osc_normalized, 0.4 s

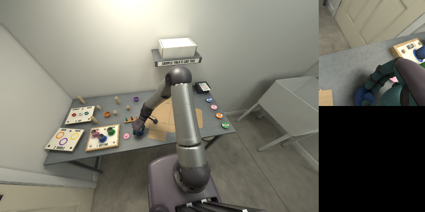R 395 221 27, 0 0 -100, -53 85 0, 19, tips 16 32 123, 23 66 125, 6 66 124, -10 40 65, -21 39 59. Base. Camera 18 141 785, 62 -11 -78, -17 -98 0

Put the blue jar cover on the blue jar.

[0.000, 0.000, 0.000, 0.000, 0.000, 0.000, 0.47, -0.002, 0.000, -0.002, 0.002, -0.001, -0.003, 0.000, 0.001, -0.001, 0.000, 0.003, 0.002, -0.006, 0.000, 0.001, 0.000, 0.000, 0.000]
